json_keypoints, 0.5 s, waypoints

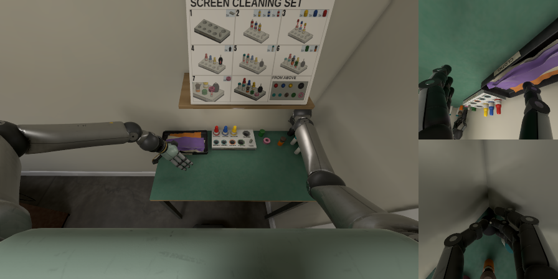R 717 -529 102, 40 -42 -82, -72 -70 1, 2, tips 0 -8 143, 23 20 147, 0 11 148, -23 19 147. L 518 149 94, 23 -39 -89, 85 52 -1, 126, tips 0 75 145, 23 -74 147, 0 -74 147, -23 -74 147. Base. Head 0 54. Camera 129 0 784, 58 0 -81, 0 -100 0
{"right": {"points": [669.8, -479.0, 200.2, 725.3, -521.8, 102.1, 709.6, -536.9, 102.3], "thumb": [0.0, -8.3, 143.1], "index": [23.0, 19.5, 147.1], "middle": [0.0, 11.2, 147.9], "ring": [-23.0, 19.5, 146.8]}, "left": {"points": [489.7, 196.4, 200.5, 579.9, 187.3, 93.2, 455.2, 111.3, 94.2], "thumb": [0.0, 75.4, 144.9], "index": [23.0, -73.8, 146.6], "middle": [0.0, -73.8, 146.8], "ring": [-23.0, -73.9, 146.7]}, "base": [0.0, 0.0, 0.000], "head": [0.001, 0.948]}

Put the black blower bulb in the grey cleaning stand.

{"right": {"points": [643.6, -306.4, 237.1, 712.5, -332.7, 141.9, 704.9, -351.2, 143.7], "thumb": [0.0, -0.1, 139.5], "index": [23.0, 19.4, 147.1], "middle": [0.0, -2.5, 142.5], "ring": [-23.0, 19.9, 146.5]}, "left": {"points": [489.6, 196.7, 200.4, 579.8, 187.6, 93.1, 455.0, 111.6, 94.1], "thumb": [0.0, 75.0, 145.2], "middle": [0.0, -73.2, 147.2], "ring": [-23.0, -74.0, 146.8]}, "base": [-0.1, 0.0, 0.000]}
